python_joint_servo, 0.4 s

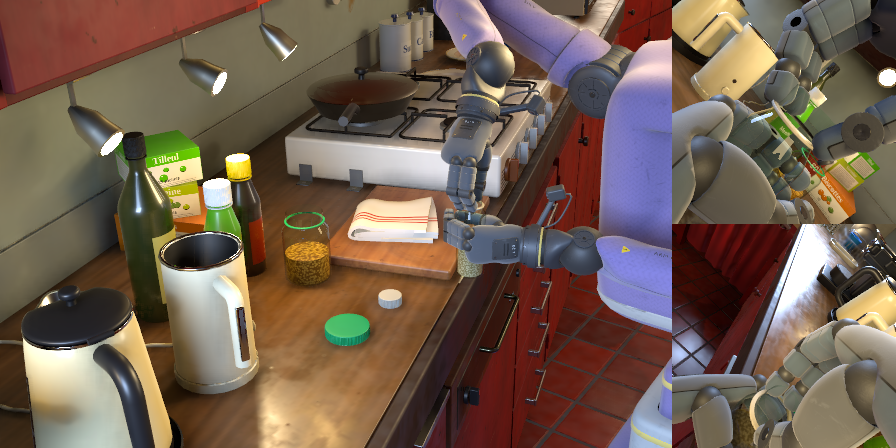R joints -5 121 16 135 81 -47 61, 423 -305 184, 0 1 -100, 100 9 0, 21, tips 17 20 106, 26 57 107, 7 57 107. L joints 56 -18 -76 68 -13 -12 147, 414 -344 133, -27 -96 1, -96 27 0, 5, tips 17 -20 104, 26 -40 105, 7 -40 105. Torso joints 340. Camera 1391 261 666, -69 -59 -42, -63 77 -5
right.servo_j([-0.079, 2.118, 0.272, 2.350, 1.422, -0.815, 1.058])
right.gripper.move(0.021)
right.move_thumb(0.017, 0.020, 0.106)
right.move_index(0.026, 0.057, 0.107)
right.move_middle(0.007, 0.057, 0.107)
left.servo_j([0.977, -0.315, -1.328, 1.188, -0.221, -0.206, 2.560])
left.gripper.move(0.005)
left.move_thumb(0.017, -0.020, 0.104)
left.move_index(0.026, -0.040, 0.105)
left.move_middle(0.007, -0.040, 0.105)
torso.move(0.340)

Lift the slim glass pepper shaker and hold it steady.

right.servo_j([-0.080, 2.119, 0.273, 2.346, 1.429, -0.813, 1.050])
right.gripper.move(0.029)
right.move_thumb(0.016, 0.015, 0.106)
right.move_index(0.026, 0.061, 0.107)
right.move_middle(0.007, 0.061, 0.107)
left.servo_j([0.978, -0.316, -1.329, 1.188, -0.220, -0.207, 2.561])
left.gripper.move(0.000)
left.move_thumb(0.017, -0.029, 0.104)
left.move_index(0.026, -0.032, 0.101)
left.move_middle(0.007, -0.036, 0.104)
